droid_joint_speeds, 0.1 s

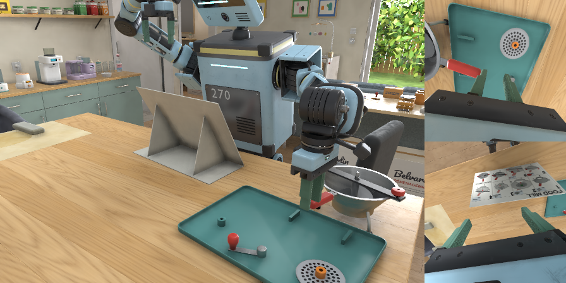R joints 140 33 -79 97 -51 115 -104, 333 -152 442, 0 0 -100, 0 100 0, 110. L joints 85 47 -47 54 62 -108 -100, 549 516 138, -1 0 -100, 99 -14 -1, 36. Torso joints 503. Base. Camera 1164 715 498, -75 -57 -35, -60 80 0

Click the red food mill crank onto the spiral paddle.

[0.00, 0.00, 0.00, -0.01, 0.00, 0.00, -0.01, 0.00, 0.01, -0.01, 0.00, -0.02, 0.00, 0.00, -0.01, 0.67, 0.000, 0.000, 0.004, -0.04]
